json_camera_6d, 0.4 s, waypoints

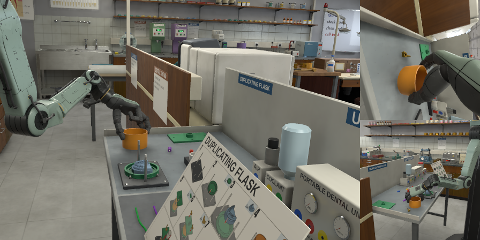R -181 52 1381, 37 91 -19, 72 -15 68, 91, tips 20 2 149, 31 112 150, 8 112 150, -14 50 70. Base. Camera 465, 3 -97 -25
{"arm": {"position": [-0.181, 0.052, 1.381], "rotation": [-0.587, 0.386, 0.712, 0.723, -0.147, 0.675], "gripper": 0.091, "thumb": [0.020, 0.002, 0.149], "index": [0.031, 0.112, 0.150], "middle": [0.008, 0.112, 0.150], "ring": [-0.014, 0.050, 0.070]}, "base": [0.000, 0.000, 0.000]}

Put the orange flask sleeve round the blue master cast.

{"arm": {"position": [-0.170, -0.012, 1.325], "rotation": [-0.557, 0.377, 0.740, 0.755, -0.140, 0.640], "gripper": 0.077, "thumb": [0.021, 0.029, 0.149], "index": [0.030, 0.097, 0.151], "middle": [0.008, 0.098, 0.149], "ring": [-0.014, 0.051, 0.068]}, "base": [0.000, 0.000, 0.000]}
